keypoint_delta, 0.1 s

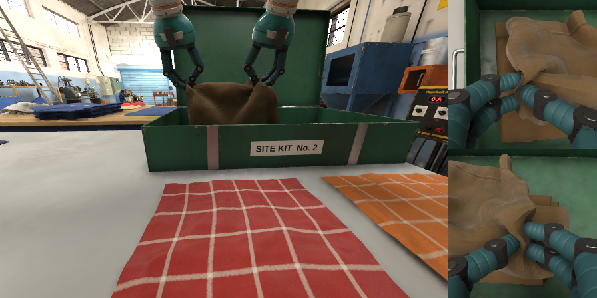R 96 -24 471, -10 85 52, 99 2 16, 1, tips 0 -10 143, 12 8 144, -12 9 145. L -99 -21 473, 8 86 51, 100 -7 -4, 0, tips 0 6 142, 12 -9 145, -12 -8 145. Base. Head 0 20. Camera 173, 0 34 94, 100 0 0

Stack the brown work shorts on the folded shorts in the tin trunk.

R500506486504502496496502495t500523487i500483492m500482491 L501505486498504496498504495t500479487i500519490m500517492 B500500500 E500500
